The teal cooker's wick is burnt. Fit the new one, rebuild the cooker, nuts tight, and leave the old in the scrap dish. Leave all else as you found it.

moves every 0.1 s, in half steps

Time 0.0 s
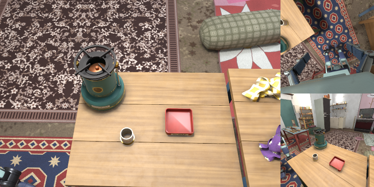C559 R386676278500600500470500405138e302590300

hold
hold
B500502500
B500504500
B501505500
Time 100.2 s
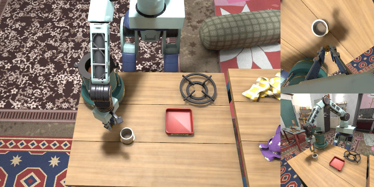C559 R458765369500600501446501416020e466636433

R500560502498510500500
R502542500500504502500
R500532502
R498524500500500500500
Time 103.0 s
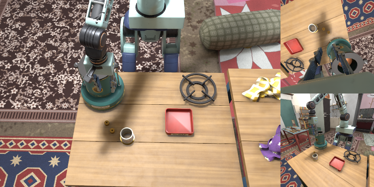C559 R458714391500600499401500517045e484600460

R497464596502556500500
R498482592502550499500
R498498582502538499500
R497512561502522500500
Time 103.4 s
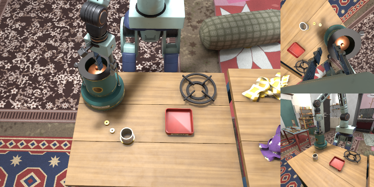C559 R458711408500600499412500547048e491593475

R497520538502510500500
R500516518
R499508506
hold
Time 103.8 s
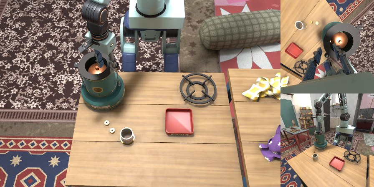C559 R458714414500600500414500551048e491592477

R500502500
hold
hold
hold
R500508500500504500500
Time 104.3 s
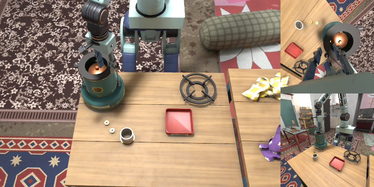C559 R458714414500600500414500551048e491592477

R500516498500506500500
R502528499
R500534500
R500530500
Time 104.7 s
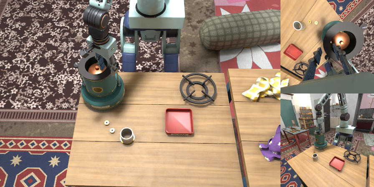C559 R458720414500600500415500553048e490593474

R500520500
hold
R500502500
hold
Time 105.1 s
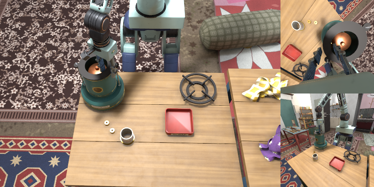C559 R458722414500600500415500553048e489594472

R500500500500500500460
R500500500500500500460
R500500500500500500460
R500500500500500500464
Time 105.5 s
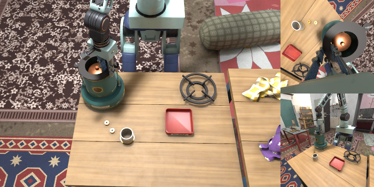C559 R458722414500600500415500553029e489594472

R500500500
hold
hold
hold
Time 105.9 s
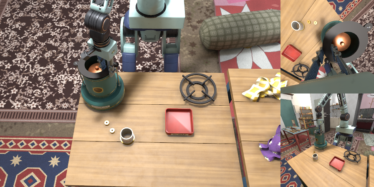C559 R458722414500600500415500553028e489594472

R500502500
R498496501501500502500
R498492500
R498488500501500502500
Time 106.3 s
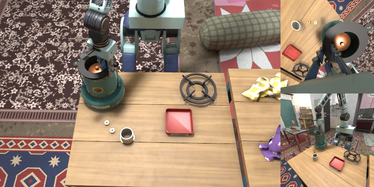C559 R457722414500600500415499553028e489594472

R500484500
R500482500
R500476500
R500472500
